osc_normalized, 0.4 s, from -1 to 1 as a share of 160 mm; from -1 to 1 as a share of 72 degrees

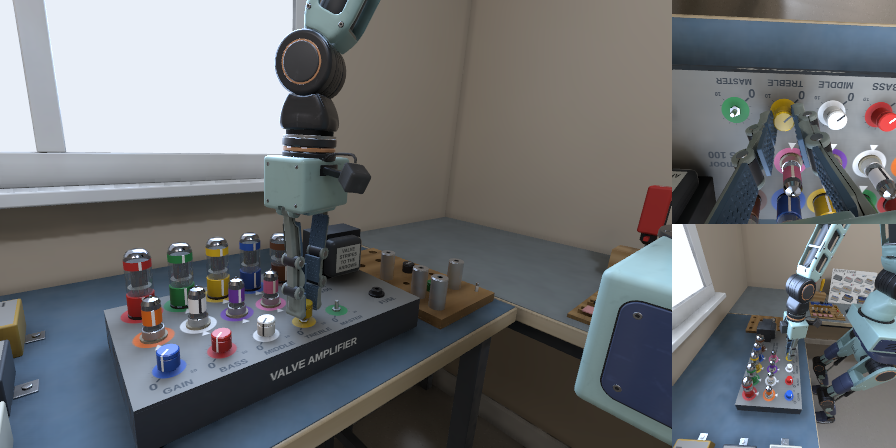R 403 153 92, 0 1 -100, -32 95 1, 20. Base. Camera 51 382 297, 76 -60 -24, -61 -79 5

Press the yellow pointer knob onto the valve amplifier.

[-0.002, 0.002, -0.102, 0.000, 0.000, 0.000, 0.87, 0.000, 0.000, 0.000]
